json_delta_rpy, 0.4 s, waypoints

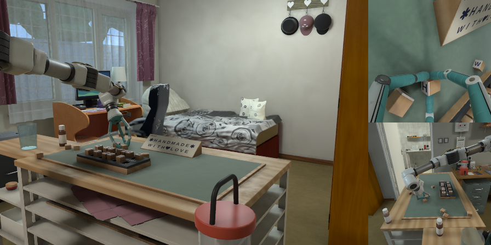R 495 -592 28, -55 -30 -78, -83 11 55, 20, tips 0 -7 200, 6 3 200, -30 18 202. Base. Camera -1010 -601 398, 97 -18 -17, -19 -98 0

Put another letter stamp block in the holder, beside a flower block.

{"arm": {"position": {"x": -1.6, "y": 1.1, "z": 0.8}, "grip": 0.03, "thumb": {"thumb_x": 0.0, "thumb_y": 2.6, "thumb_z": -0.7}, "index": {"index_x": -2.9, "index_y": -0.9, "index_z": -0.9}, "middle": {"middle_x": 3.4, "middle_y": -2.5, "middle_z": -0.4}}, "base": {"forward": -0.1, "left": 0.2, "turn_left": 0.0}}
